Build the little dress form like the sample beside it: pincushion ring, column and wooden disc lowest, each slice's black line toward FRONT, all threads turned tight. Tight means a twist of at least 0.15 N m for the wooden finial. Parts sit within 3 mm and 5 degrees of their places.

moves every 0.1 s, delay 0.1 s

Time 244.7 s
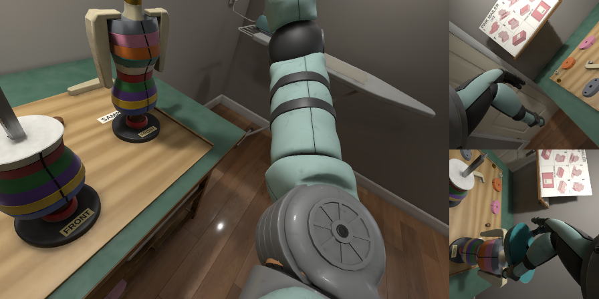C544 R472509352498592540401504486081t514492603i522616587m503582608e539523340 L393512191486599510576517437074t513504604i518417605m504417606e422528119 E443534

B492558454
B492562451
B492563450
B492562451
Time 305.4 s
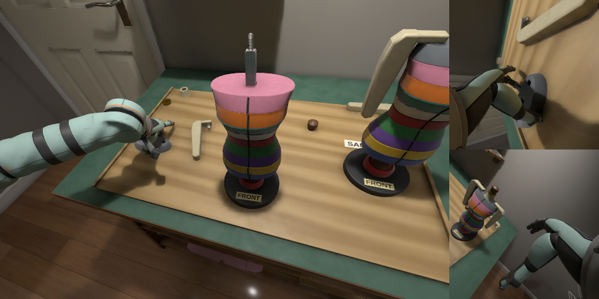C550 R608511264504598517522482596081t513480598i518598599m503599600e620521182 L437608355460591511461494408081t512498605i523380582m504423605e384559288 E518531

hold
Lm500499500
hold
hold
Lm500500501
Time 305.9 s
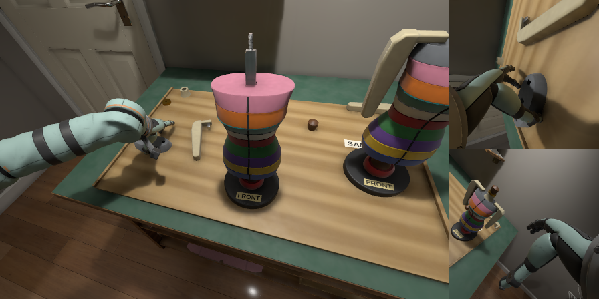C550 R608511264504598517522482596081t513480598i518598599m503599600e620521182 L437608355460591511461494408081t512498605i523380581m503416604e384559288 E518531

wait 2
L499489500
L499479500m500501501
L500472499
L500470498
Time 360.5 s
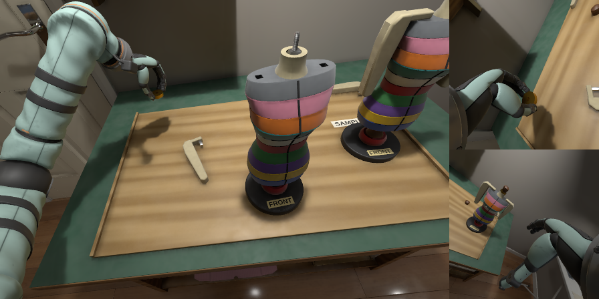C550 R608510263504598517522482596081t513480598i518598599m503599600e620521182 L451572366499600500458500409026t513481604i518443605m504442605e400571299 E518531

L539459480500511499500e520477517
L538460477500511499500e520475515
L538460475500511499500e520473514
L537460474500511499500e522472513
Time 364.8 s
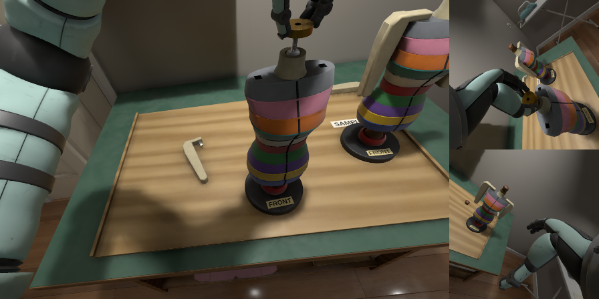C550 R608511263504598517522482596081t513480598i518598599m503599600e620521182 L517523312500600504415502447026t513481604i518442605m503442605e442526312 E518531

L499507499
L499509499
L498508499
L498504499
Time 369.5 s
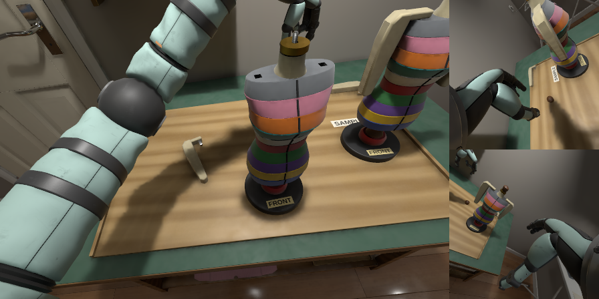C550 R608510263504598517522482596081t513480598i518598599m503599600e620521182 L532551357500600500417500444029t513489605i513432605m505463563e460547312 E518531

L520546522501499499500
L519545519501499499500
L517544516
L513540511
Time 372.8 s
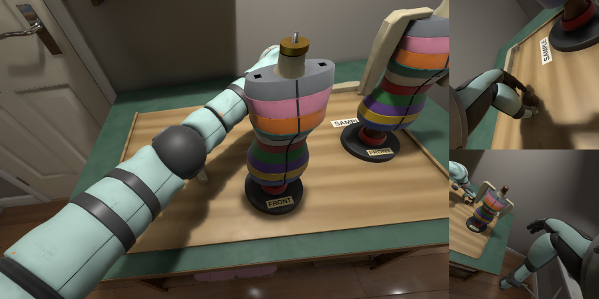C550 R608510263504598517522482596081t513480598i518598599m503599600e620521182 L545604370500600500418500443023t513486605i513436605m505464563e473565305 E518531

Lt500495500i500505500
Lt500495500i500505500
Lt500495500i500506500
Lt500499500i500502500
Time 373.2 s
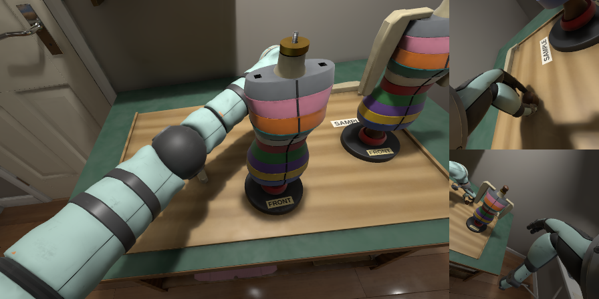C550 R608510263504598517522482596081t513480598i518598599m503599600e620521182 L545604370500600500418500443016t513481605i513441606m505464563e473565305 E518531

Lt500495499i500505499m500500499
Lt500491497i501509497m500500497
Lt501488497i502511497
L498497498m500500497
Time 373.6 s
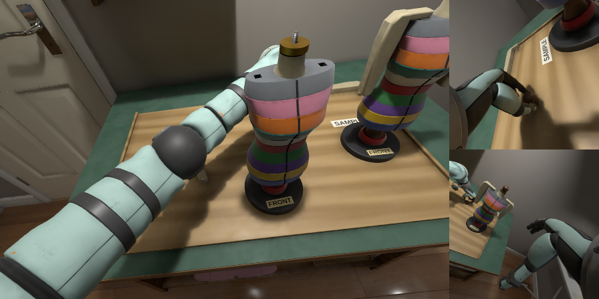C550 R608510263504598517522482596081t513480598i518598599m503599600e620521182 L545604370500600500418500443014t513480605i513443606m505464562e473565305 E518531

L498487498t501488497i501511497m500500497
L497475498
L492464496m500500497
L486456493499499500500
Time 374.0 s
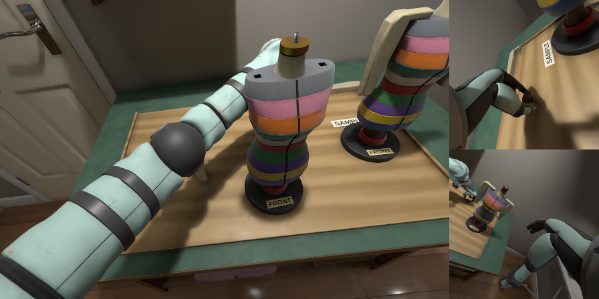C550 R608510263504598517522482596081t513480598i518598599m503599600e620521182 L545599370500600500418500443013t513479604i513444605m505463558e473563306 E518531

L479451490
L475448487m500500498
L473448485e477487509
L473447483500501500500
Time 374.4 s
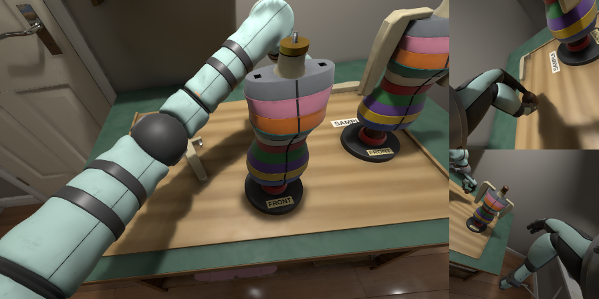C550 R608510263504598517522482596081t513480598i518598599m503599600e620521182 L537579366500600500419500442013t513479604i512444605m505463555e465561310 E518531

L474447480m500499498
L475448479499501500500
L477449478
L478449475
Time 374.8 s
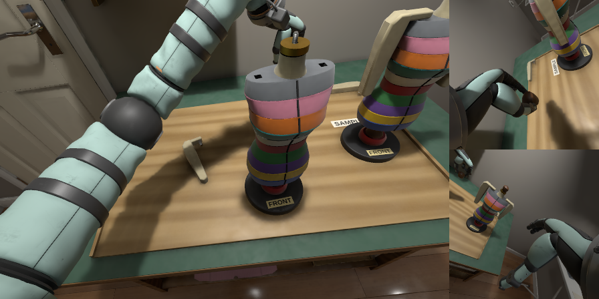C550 R608511263504598517522482596081t513480598i518598599m503599600e620521182 L526557358500600500418500443013t513479604i512444605m505463553e455554313 E518531

L479449472499501500500
L480450470
L482451467499501500500
L485453464499502500500
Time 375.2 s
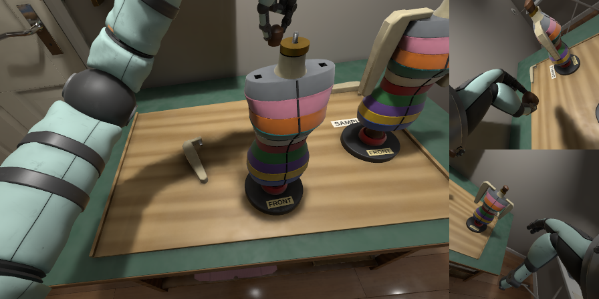C550 R608511263504598517522482596081t513480598i518598599m503599600e620521182 L518538349500600500418500443013t513479604i512444605m505462553e448541314 E518531

L490455460
L494459457499501500500
L499466453499502500500
L503475453e502475492
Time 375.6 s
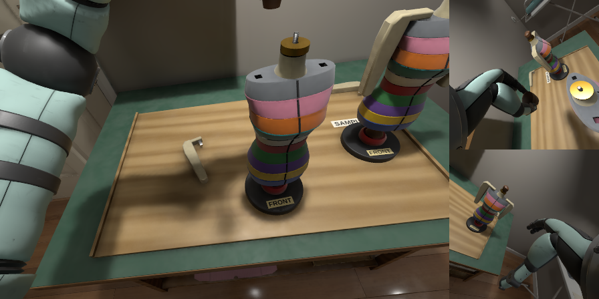C550 R608511263504598517522482596081t513480598i518598599m503599600e620521182 L513517330500600500417500445013t513479604i512444605m505462553e443525311 E518531

L507490460499501500500
L508504469
L505512483
L501513494
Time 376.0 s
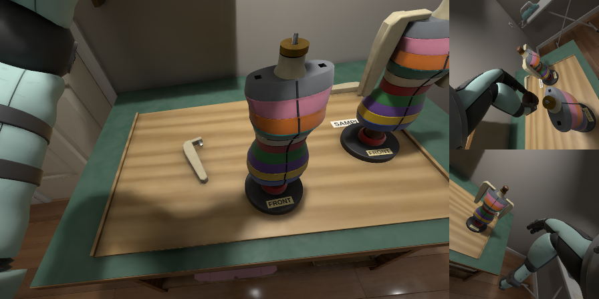C550 R608511263504598517522482596081t513480598i518598599m503599600e620521182 L516512314500600500416500446013t513479604i512444605m505462553e443518309 E518531

L499507499
L498501499
hold
hold
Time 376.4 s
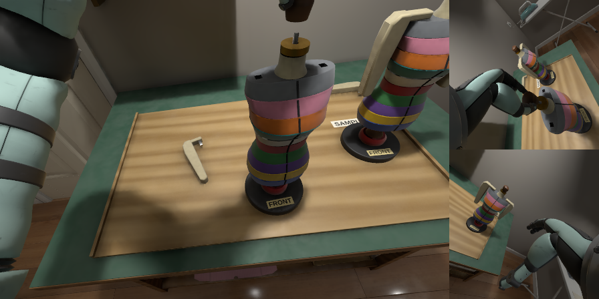C550 R608511263504598517522483596081t513480598i518598599m503599600e620521182 L517516312500600499416500446013t513479604i512444605m505462553e442521310 E518531

hold
hold
L499499500t500489497i502512497
L499499501
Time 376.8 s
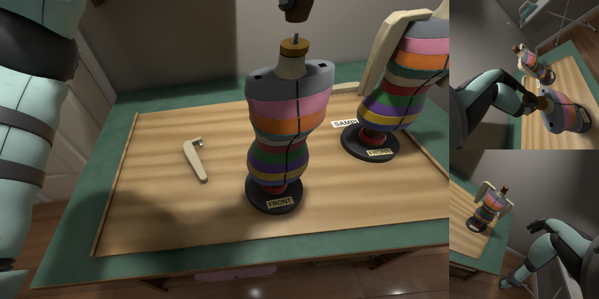C550 R608511263504598517522482596081t513480598i518598599m503599600e620521182 L517516312500600499416500446013t513479604i512444605m505462553e442521310 E518531

hold
hold
hold
L499504498501500499500
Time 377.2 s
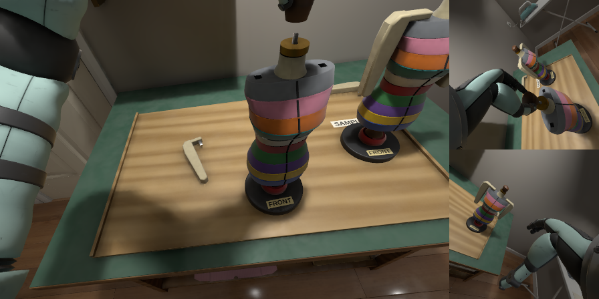C550 R608511263504598517522482596081t513480598i518598599m503599600e620521182 L517516312500600499416500446013t512479604i513444605m505462553e442521310 E518531

L500508498502500499500
L499505499
L499501499
hold
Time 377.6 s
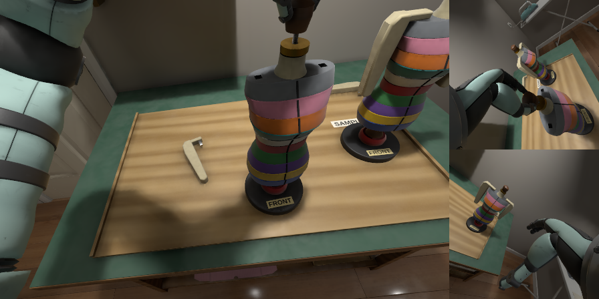C550 R608511263504598517522482596081t513480598i518598599m503599600e620521182 L517519312501600501416501446013t512479604i513444605m505462553e442523311 E518531

hold
L498500499500500499500
L498502499
L498505499
L499506499e502510503
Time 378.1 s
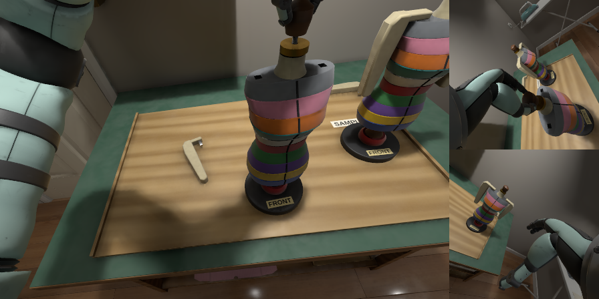C550 R608511263504598517522482596081t513480598i518598599m503599600e620521182 L517520312502600501416502446013t512479604i513444605m505462553e441524311 E518531

hold
hold
hold
R492499508t500502501i500497502m500497502
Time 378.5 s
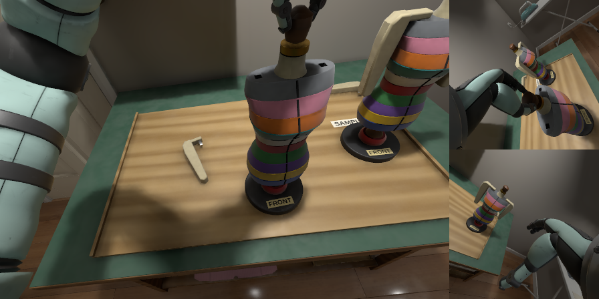C550 R608511263504598517522482596081t513480598i518598599m503599600e620521182 L517521312502600501416502446013t512479604i513444605m505462553e442526312 E518531

R485499517t500505502i500495503m500495503
R477499526i500495503
R470499532t500503502i500494503m500495503
R463501536i500495503m500495503
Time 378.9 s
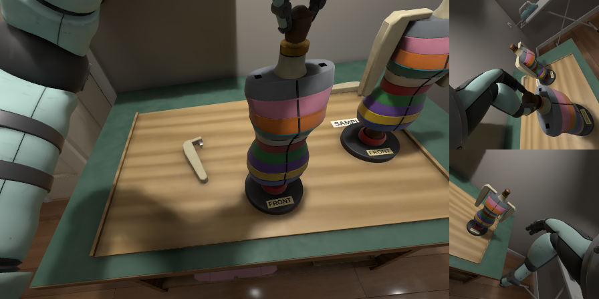C550 R603511270504598517522483596081t513484600i518594601m503595603e622520192 L517521312502600501416502446013t512479604i513444605m505462553e442526312 E518531

R459503537501499500500t500501501i500495502m500495502
R456507536502495500500t500504502i500495502m500494501 L498500499
R456511534504490499500t500505502m500495500
R458516530506484499500t500506502m500495500
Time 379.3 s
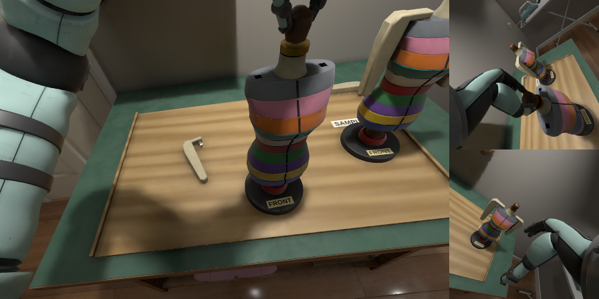C550 R586513287503598518519482597081t513486602i518588604m503589605e622519214 L517521312502600501416502446013t512479604i513444605m505462553e442525311 E518531

R461520526508479500500t500505502i500494501m500495500
R465523521509477501500i500494500m500495500
R469525516509476502500t500504501i500495500m500495500
R473527511509476502500t500507501i500496500m500495500e506535507
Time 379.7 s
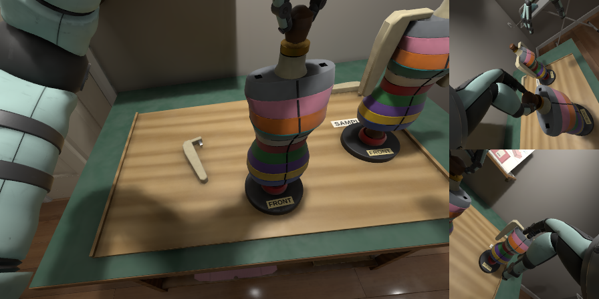C550 R569522299498596528491472596078t513492604i518582606m503582605e622526226 L517521312502600501416502446013t512479604i513444605m505462553e442525311 E518531

R476530509509476503500i500495500m500495500e506537503
R478532506508476503500t500504500i500495500m500495500e505542503
R480534504508476504500t500503500i500496500m500495500e502549505
R482536502508477505500t500503500i500495500m500495500e499553503
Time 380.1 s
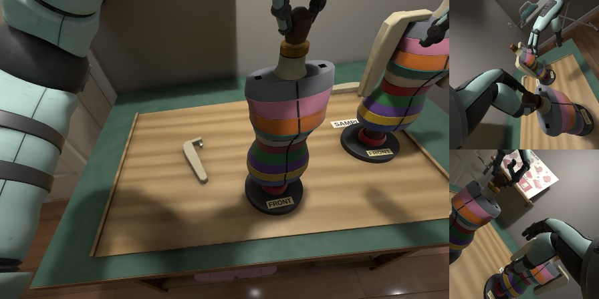C550 R558536304482592536460460582065t513498605i518576605m503576605e624542229 L517522312502600501416502446013t512479604i513444605m505462553e442526312 E518531

R484539500507477506500t500503500i500495500m500495500e495556502
R484542498506477506500t500503500i500495500m500495500e490558502
R484545498505477506500t500503500i500495500m500495500e485560502
R485548497505477506500t500503500i500495500m500495500e480559501
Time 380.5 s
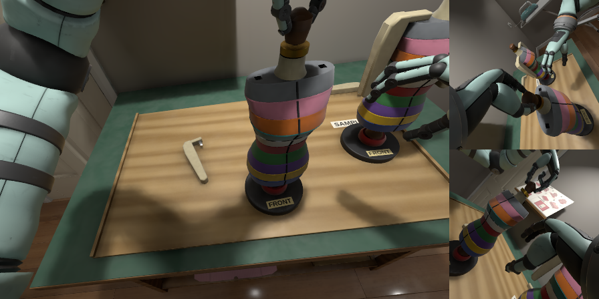C550 R550553304462585536439447559055t513502605i518570605m503570605e622566229 L517522312502600501416502446013t512479604i513444605m505462553e441526312 E518531

R485551496505478506500t500503500i500495500m500495500e476556500
R485551497504481505500t500503500i500495500m500495500e474548500
R486547499502485504500t500503500i500495500m500495500
R487539501501492502500t500503500i500495500m500495500
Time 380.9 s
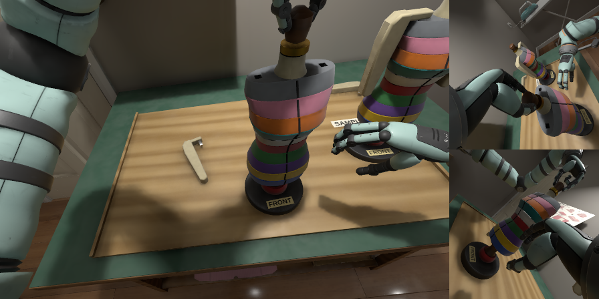C550 R543575303443578526429438533046t513505605i518564605m503564605e612590228 L517521312502600501416502446013t512479604i513444605m505462553e441525311 E518531

R488530502t500503500i500495500m500495500
R490522503t500504500i500495500m500495500
R492516503t500504500i500495500m500495500
R495508502t500504500i500495500m500495500
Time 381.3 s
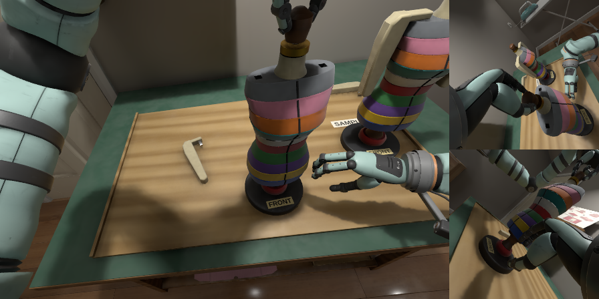C550 R538589304440576523429436527038t513508605i518559605m503559605e606599227 L517522312502600501416502446013t512479604i513444605m505462553e442526311 E518531

R498501500500499500500t500505500i500494500m500495500
Rt500506500i500494500m500495500 Lt502489498
Rt500507500i500494500m500495500
Rt500507500i500494500m500495500
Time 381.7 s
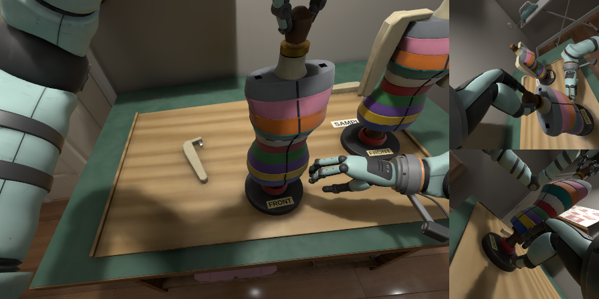C550 R537593305440577522428436527025t513514605i518551606m503552605e604600228 L517522312502600501416502446013t512479604i513444605m505462553e442526311 E518531

Rt500507500i500494500m500495500
R499499500t500507500i500494500m500495500
Rt500507500m500495500
R498498500t500507500m500496500
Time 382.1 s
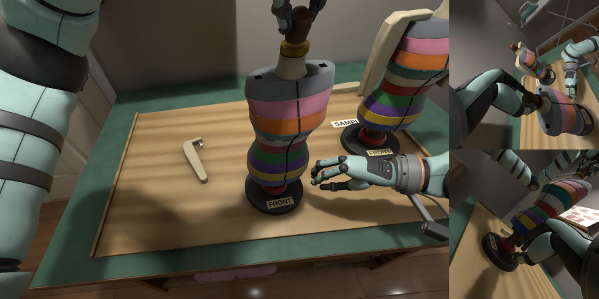C550 R537593305440577522428436527012t513521605i518546606m503546605e604600228 L517522312502600501416502446013t513479604i513444605m505462553e442526311 E518531

Rt500507500
Rt500507500i500499500
Rt500507500
R497502500t500504499i500498499
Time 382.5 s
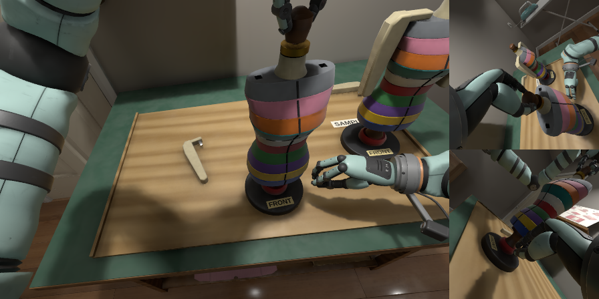C550 R537593305440577522428436527000t513531605i518542606m503542605e604600228 L517522312502600501416502446013t513479604i513444605m505462553e442526311 E518531

R492509502t500510496i499494497m500497498
R488515503500501500500
R487517504t501506498i500498499m500499499
R487516503i500499500
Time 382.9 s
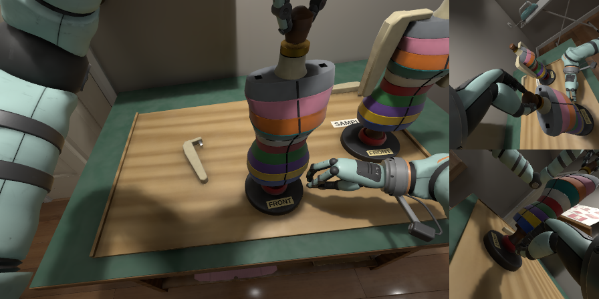C550 R534597306440577522428436527000t511533604i517539604m503540604e602603228 L517522312502600501416502446013t513479604i513444605m505462553e442526311 E518531

R489513502t501505498i501500500
R493507501
R497502500
Rt501503499
